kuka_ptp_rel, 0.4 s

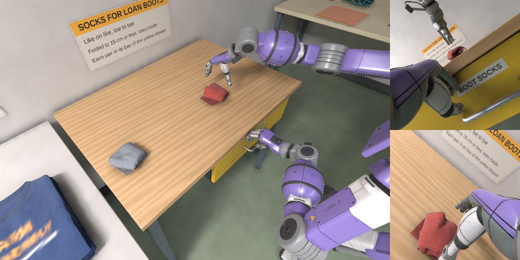R joints 105 -2 -54 47 33 -71 32, 718 33 922, 1 0 -100, 99 14 2, 96, tips 15 -12 123, 21 105 124, 4 106 126, -12 107 121. L joints 44 36 -68 119 132 72 -94, 455 77 753, 60 1 -80, -80 -1 -60, 26, tips 15 -25 124, 21 -69 125, 4 -62 123, -13 -71 122. Torso joints 372. Base. Camera 222 642 1477, 48 -45 -75, -70 -71 -3

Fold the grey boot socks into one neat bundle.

R: PTP_REL {A1 -0.07, A2 0.12, A3 -0.01, A4 0.35, A5 -0.04, A6 -0.16, A7 0.13}
L: PTP_REL {A1 -0.46, A2 0.09, A3 -0.20, A4 0.29, A5 -0.59, A6 0.23, A7 0.17}
L: GRIP(37.2)
L: SET_middle({middle_x 0.2, middle_y -5.2, middle_z 0.8})
L: SET_ring({ring_x 0.6, ring_y 1.7, ring_z 0.1})
